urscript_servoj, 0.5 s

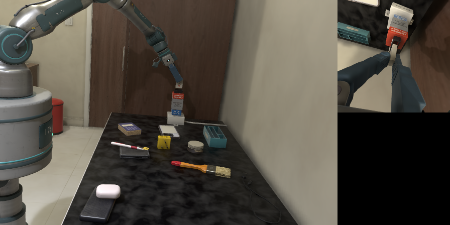R joints -41 50 72 -39 35 69, 682 456 1046, 57 3 -82, -1 100 3, 11. Torso joints 266. Base. Camera 510 -1117 1309, 8 96 -27, 99 -6 10
servoj([-0.7218, 0.8761, 1.2636, -0.6757, 0.6059, 1.2046])
rq_move(225)
set_torso([0.266])
set_base([0.000, 0.000, 0.0000])

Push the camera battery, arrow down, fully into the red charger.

servoj([-0.7278, 0.8927, 1.2631, -0.7102, 0.6015, 1.2379])
rq_move(255)
set_base([0.000, 0.000, -0.0003])
